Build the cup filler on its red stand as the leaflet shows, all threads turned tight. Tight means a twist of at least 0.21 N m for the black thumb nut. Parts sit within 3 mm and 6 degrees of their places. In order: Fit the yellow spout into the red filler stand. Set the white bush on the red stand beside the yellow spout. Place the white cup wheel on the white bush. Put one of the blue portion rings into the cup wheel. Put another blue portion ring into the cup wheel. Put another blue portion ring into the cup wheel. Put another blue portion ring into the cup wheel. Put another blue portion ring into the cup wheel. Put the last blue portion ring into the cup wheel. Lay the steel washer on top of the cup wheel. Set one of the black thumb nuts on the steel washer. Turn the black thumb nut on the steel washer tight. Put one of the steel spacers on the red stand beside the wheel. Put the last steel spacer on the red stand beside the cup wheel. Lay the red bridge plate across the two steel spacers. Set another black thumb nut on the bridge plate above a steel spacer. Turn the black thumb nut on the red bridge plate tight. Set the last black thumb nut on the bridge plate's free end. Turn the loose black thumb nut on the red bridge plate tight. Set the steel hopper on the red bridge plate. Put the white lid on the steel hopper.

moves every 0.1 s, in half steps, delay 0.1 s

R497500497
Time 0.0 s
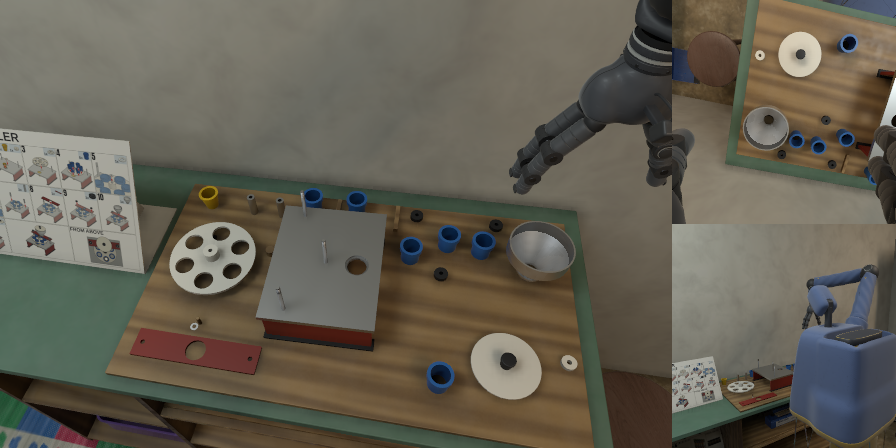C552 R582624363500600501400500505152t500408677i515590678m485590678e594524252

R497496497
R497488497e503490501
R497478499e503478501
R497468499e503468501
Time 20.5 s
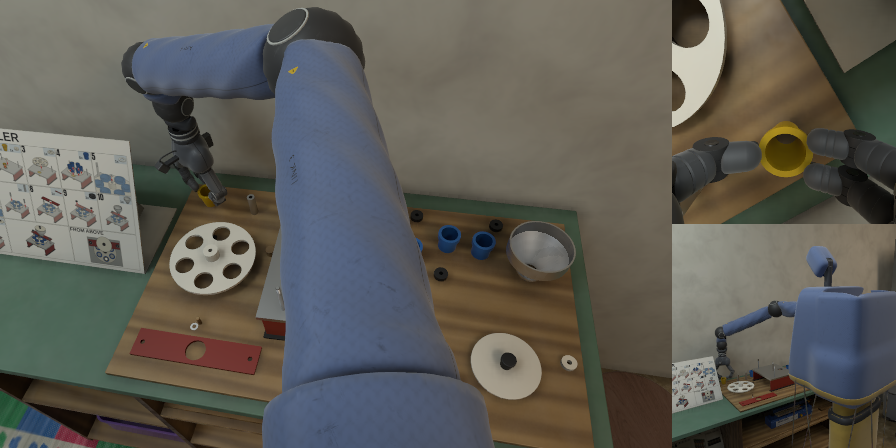C552 R416712441500600501433499574034t500471659i515527660m485527660e490584372

R501476497
R513470487e518474503
R528468476e541468503
R547466464e566464502
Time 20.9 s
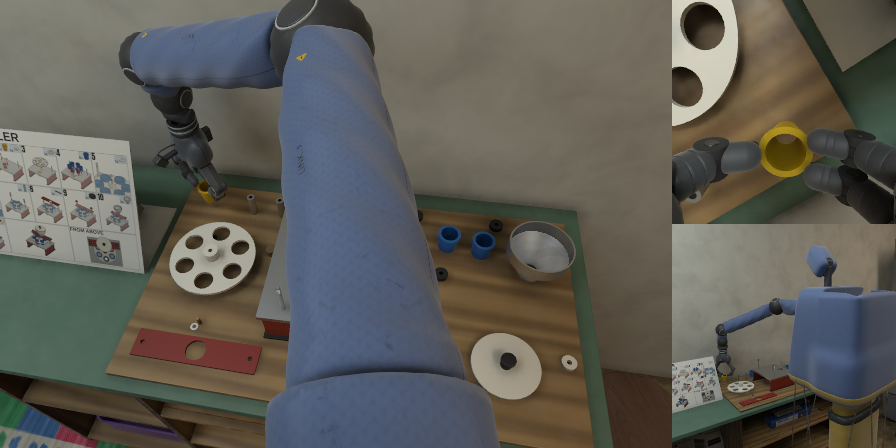C552 R418706440500600501433499574034t500471659i515527660m485527660e493580372

R563466454
R573462447
R577464441
R579466440e601468486
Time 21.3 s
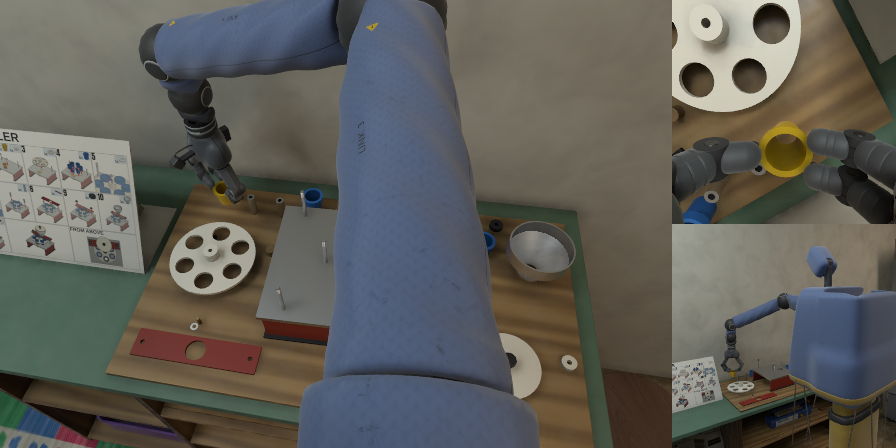C552 R432698430500600502433499574034t500471659i515527660m485527660e512572372

R579468440e593464482
R579466438
R581468438
R581466440
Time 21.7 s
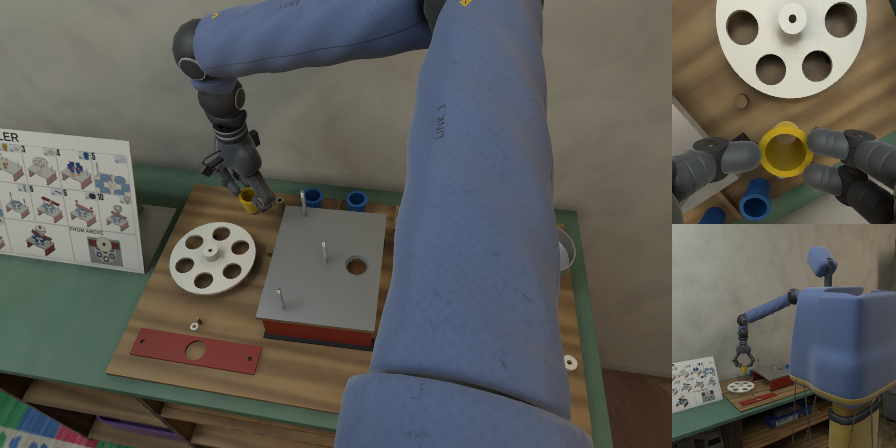C552 R449691417500600502433498574034t500471659i515527660m485527660e535564368

R581466440e586470468
R579468438e585470464
R577468439e584472460
R579468440
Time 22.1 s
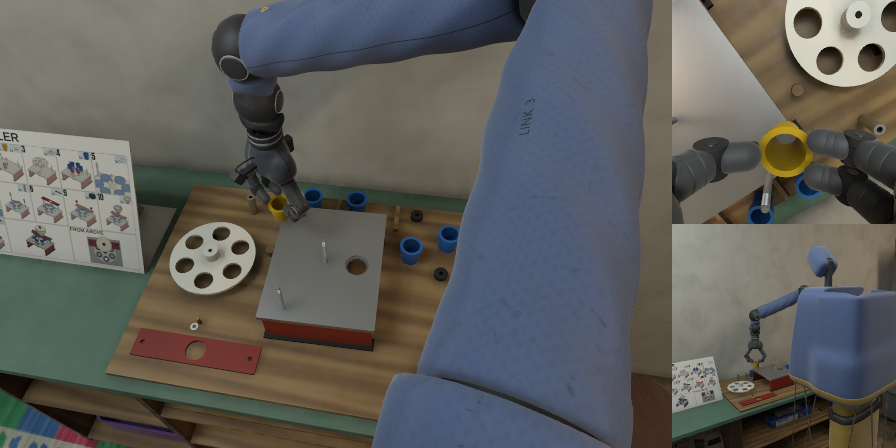C552 R467684405500600502433498574034t500471659i515527660m485527660e555558361

R581466440
R581470440
R581476440e581482446
R579490438e579488445
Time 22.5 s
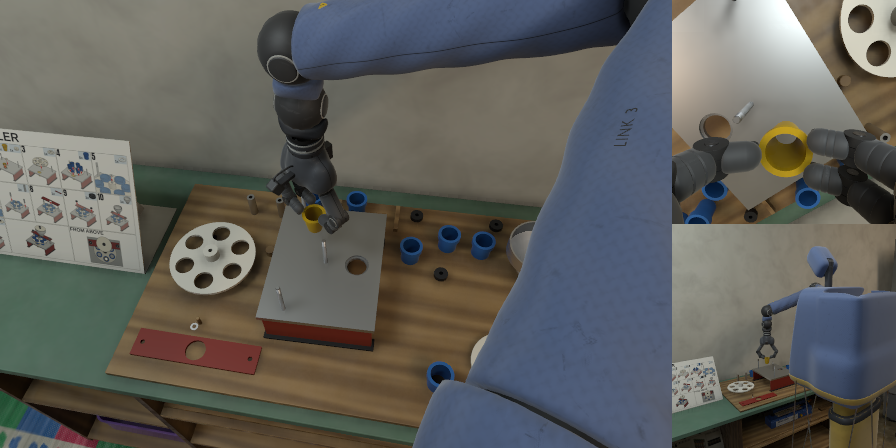C552 R485677392500600502433498574034t500471659i515527660m485527660e575553350

R576506442e573500447
R560530453
R540546468
R522550482
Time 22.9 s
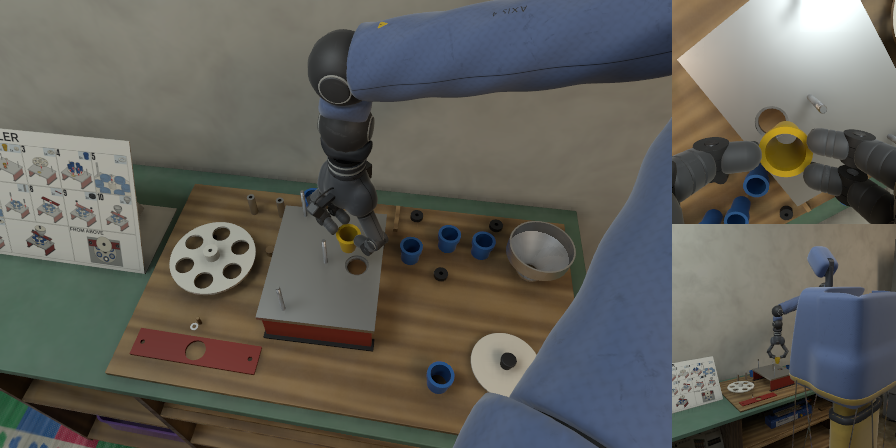C552 R500680381500600502433499574034t500471659i515527660m485527660e590553339

R506540494
R499522498
hold
hold
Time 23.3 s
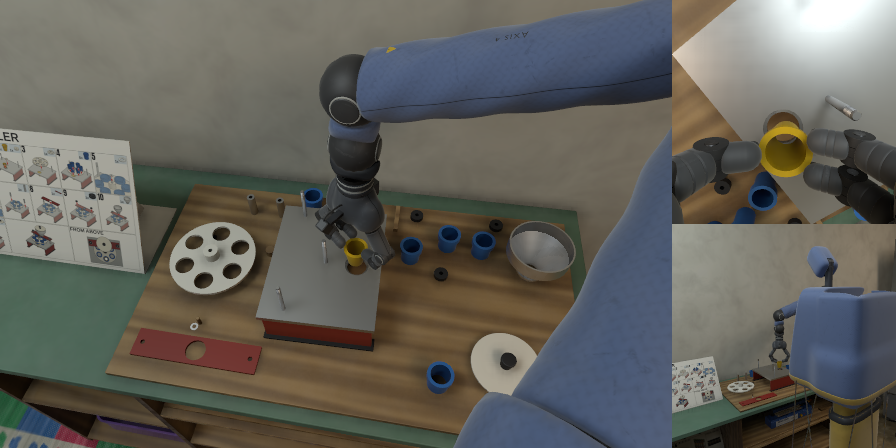C552 R502687380500600501433499574034t500471659i515527660m485527660e592559338

hold
hold
R497506497497500499500
R499510496
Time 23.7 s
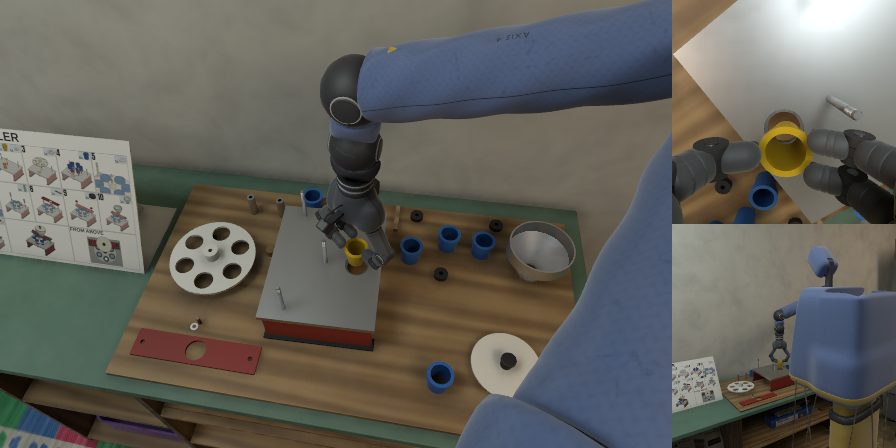C552 R502687380500600501433499574034t500471659i515527660m485527660e592559338

R499514498497500499500
R499514496497500499500
R499514496
R497512499
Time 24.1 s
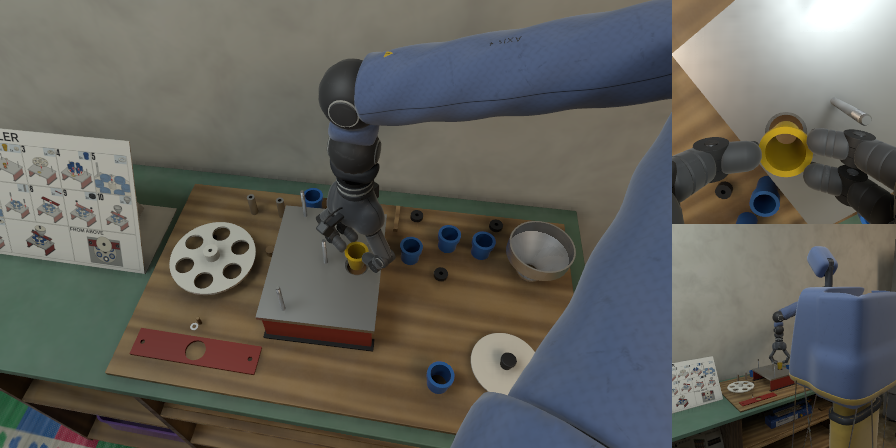C552 R503690379501600499433502574034t500471659i515527660m485527660e591560339

R497514499e497502503
R497514499
R497514499
R499516496
